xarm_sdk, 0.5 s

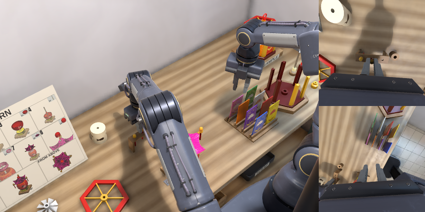R 404 -276 250, 2 -1 -100, -89 -45 -1, 24. L 592 4 89, 0 1 -100, -1 -100 -1, 11. Base. Camera -161 541 1160, 53 -44 -72, -64 -77 -1
right.set_servo_cartesian([403.9, -275.6, 250.3, -179.4, -0.9, -63.4])
right.set_gripper_position(183)
left.set_servo_cartesian([592.0, 4.3, 88.7, -179.7, 0.0, -0.4])
left.set_gripper_position(83)
base.move(0.0, 0.0, 0.0)

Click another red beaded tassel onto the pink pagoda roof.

right.set_servo_cartesian([403.4, -275.6, 250.6, -179.4, -1.0, -63.4])
left.set_servo_cartesian([574.9, 6.3, 180.2, -179.6, 0.0, -0.4])
left.set_gripper_position(1)
